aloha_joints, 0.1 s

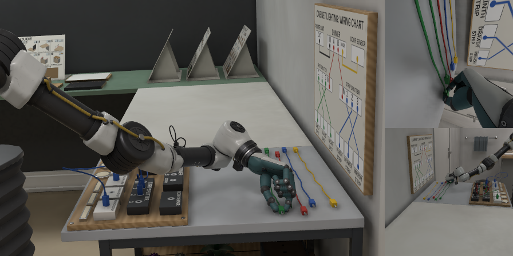R joints 28 38 43 -24 -85 41, 301 -711 833, -72 -20 -66, 26 -97 1, 1, tips 15 36 124, 16 59 126, 6 44 73, -10 40 65, -21 39 59. Torso joints 345. Base. Camera -942 -868 1363, 93 27 -25, 27 -96 -6
[0.489, 0.669, 0.747, -0.416, -1.482, 0.707, 0.01, 0.015, 0.036, 0.124, 0.016, 0.059, 0.126, 0.006, 0.044, 0.073, -0.010, 0.040, 0.065, -0.021, 0.039, 0.059, 0.345, 0.000, 0.000, 0.000]

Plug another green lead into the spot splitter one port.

[0.482, 0.679, 0.794, -0.399, -1.519, 0.685, 0.00, 0.016, 0.050, 0.120, 0.018, 0.042, 0.120, 0.006, 0.044, 0.071, -0.010, 0.040, 0.062, -0.021, 0.039, 0.057, 0.345, 0.000, 0.000, 0.000]
